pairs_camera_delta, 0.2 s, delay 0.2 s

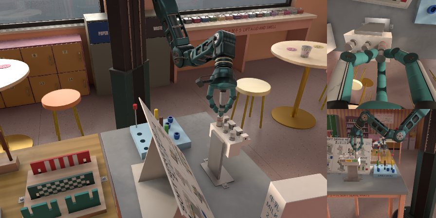R 206 4 937, 3 90 44, 14 -44 89, 15, tips 0 -17 151, 12 7 152, -14 8 151. Base. Camera 750, 0 -86 -52

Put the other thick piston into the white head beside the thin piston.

position x=+0 y=+29 z=+17 rotation rx=-0.1 ry=-0.2 rz=+0.4 grip=-15 thumb thumb_x=+0 thumb_y=+22 thumb_z=-13 index index_x=-24 index_y=-17 index_z=-18 middle middle_x=+25 middle_y=-17 middle_z=-19 | base forward=+0 left=+0 turn_left=+0.0
